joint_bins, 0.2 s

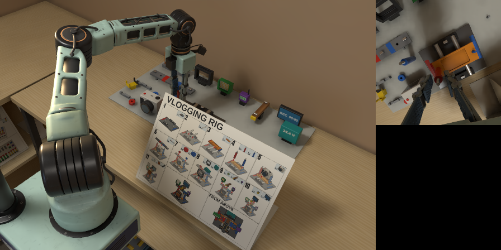R joints -54 82 -83 76 81 85 172, 604 181 118, 0 1 -100, -22 -97 -1, 34. Torso joints 421. Base. Camera -199 -425 912, 60 41 -69, 61 -79 5

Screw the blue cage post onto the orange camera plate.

128 127 129 127 126 127 113 62 128 128 128 128
